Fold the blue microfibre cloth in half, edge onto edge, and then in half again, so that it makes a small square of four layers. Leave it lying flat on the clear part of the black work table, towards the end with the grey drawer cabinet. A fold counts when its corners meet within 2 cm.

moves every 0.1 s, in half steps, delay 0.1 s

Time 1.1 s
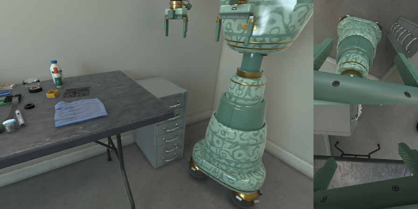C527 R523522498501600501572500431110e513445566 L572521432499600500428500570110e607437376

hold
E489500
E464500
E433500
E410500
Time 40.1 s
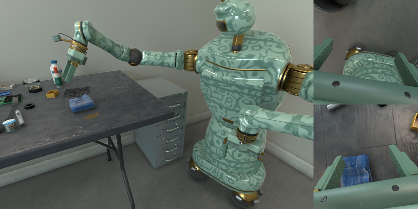C527 R400557426459585467444505583080e468546489 L580630379500600500428500570110e625554326

hold
hold
R500498502
hold
R502500498
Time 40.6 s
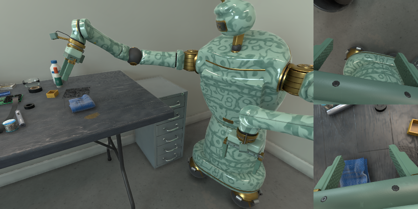C527 R399556427458585467444504583080e468545488 L580630379500600500428500570110e625554326

R509508491502500498500
R515518480505500495500
R525534465508500489500
R535548453508500485500e503506468
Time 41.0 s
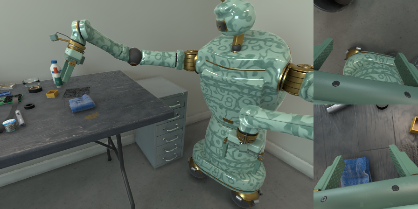C527 R401559423460586469444504583080e468546485 L580630379500600500428500570110e625554326

R540552447508498485500e503506466
R540552447508498485500
R532552458508500487500
R524546471505500491500
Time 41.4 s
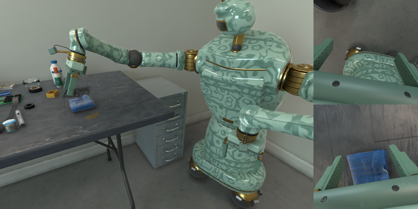C527 R409571412470592475444504583080e468548477 L580630379500600500428500570110e625554326

R514540486
R505538495
R500532498
R502528500
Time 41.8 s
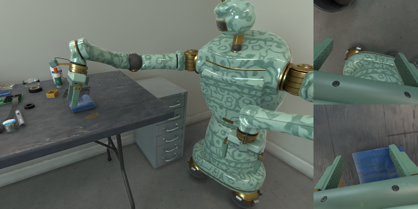C527 R411581409473593477444505583080e468552477 L580630379500600500428500570110e625554326

R502516500
R502508502
hold
R500504500
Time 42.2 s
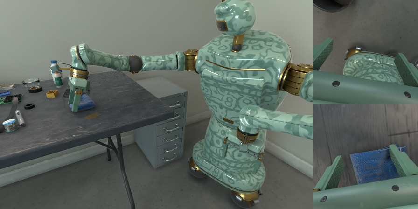C527 R411583409472593477444504583080e468554477 L580630379499600500428500570110e625554326

hold
hold
R500490500 L500498500
R500474502
R497456508496500499500
